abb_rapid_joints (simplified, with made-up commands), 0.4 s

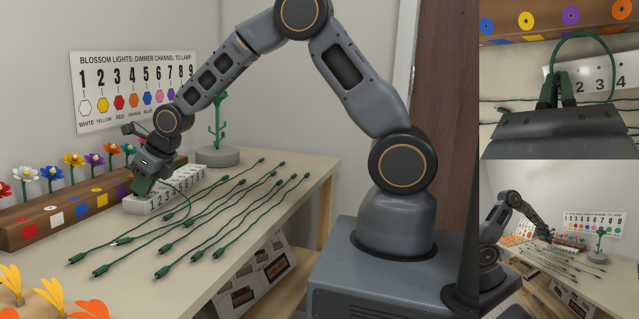R joints -3 30 104 -1 17 2, 607 31 59, 49 2 -87, 3 -100 -1, 10. Torso joints 391. Base. Camera 51 790 366, 37 -89 -25, -92 -38 0
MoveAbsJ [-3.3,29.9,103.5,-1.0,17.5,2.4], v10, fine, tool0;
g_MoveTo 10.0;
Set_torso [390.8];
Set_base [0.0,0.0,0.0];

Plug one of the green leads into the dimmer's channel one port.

MoveAbsJ [-3.4,30.1,103.1,-2.0,18.7,3.2], v10, fine, tool0;
g_MoveTo 20.0;
